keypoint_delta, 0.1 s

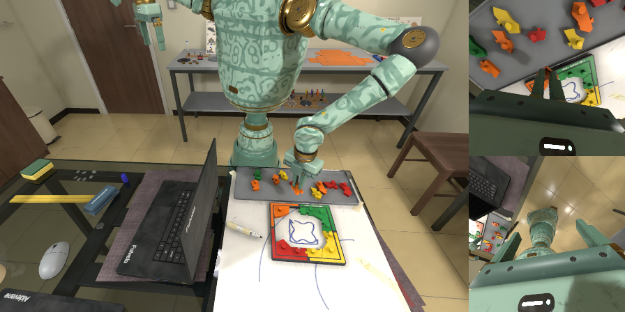R -289 183 873, 0 100 0, -65 0 76, 110. L 202 558 536, 0 100 0, 72 0 -69, 11. Base. Camera 1390, -2 63 78, 100 3 0

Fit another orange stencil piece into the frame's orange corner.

R500500500 L494499485502501511497501488 B500500500
